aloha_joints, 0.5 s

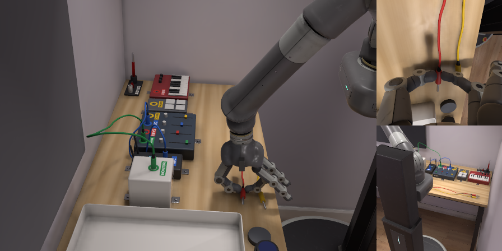R joints -65 57 -35 114 -106 -46 -6, 407 268 821, -14 0 -99, -99 -6 14, 7, tips 0 -17 157, 30 119 162, 0 13 159, -30 119 162. Torso joints 850. Base. Camera 436 1126 1564, 13 -83 -54, -98 -18 4
[-1.141, 0.994, -0.616, 1.991, -1.851, -0.810, -0.099, 0.05, 0.000, -0.017, 0.157, 0.030, 0.119, 0.162, 0.000, 0.013, 0.159, -0.030, 0.119, 0.162, 0.850, 0.000, 0.000, 0.000]

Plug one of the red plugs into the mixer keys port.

[-1.180, 0.915, -0.670, 2.021, -1.910, -0.863, -0.029, 0.00, 0.000, -0.011, 0.155, 0.030, 0.115, 0.165, 0.000, 0.005, 0.156, -0.030, 0.116, 0.164, 0.850, 0.000, 0.000, 0.000]
